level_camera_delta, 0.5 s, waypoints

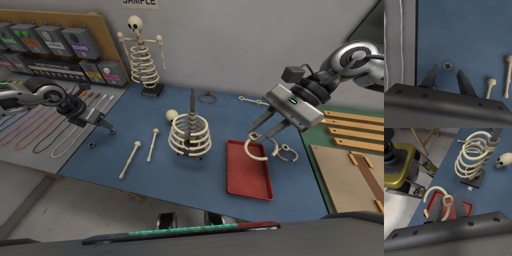R 169 280 191, -59 77 -25, -39 0 92, 26. L -360 409 326, 9 97 24, 94 0 -33, 46. Base. Head -4 53. Camera 472, 0 80 60, 100 0 0

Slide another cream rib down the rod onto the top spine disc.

R353382570500568500474 L500500500 B500500500 E500500
